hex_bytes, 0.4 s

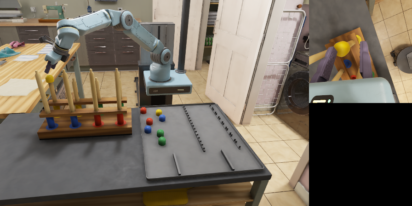R -470 336 926, -54 84 4, 7 0 100, 47. Base. Camera 1478, 1 49 87, 100 -1 0

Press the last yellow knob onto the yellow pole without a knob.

68B8D46F47E77DE84E5A5800800800
